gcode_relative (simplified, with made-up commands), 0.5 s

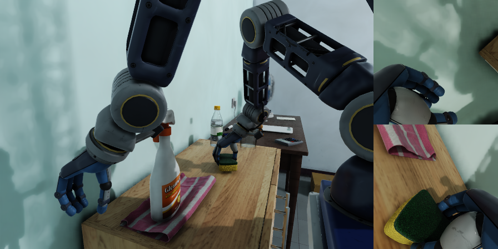R 566 -439 29, 0 0 -100, 90 44 0, 38, tips 13 13 105, 18 64 106, 4 63 106, -11 64 102. L 650 100 132, 0 0 -100, -98 -18 0, 25, tips 12 -20 105, 17 -58 105, 3 -58 105, -11 -58 102. Camera 348 343 352, 43 -88 -22, -90 -44 0

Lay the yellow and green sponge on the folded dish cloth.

T1 G91 G1 X33.3 Y106.6 Z18.1 A0.4 B0.1 C-14.1 S22.7
T1 M100 (ring) -1.2 1.5 0.2
T2 G91 G1 X0.0 Y0.1 Z0.0 A0.0 B0.0 C0.0 S24.9
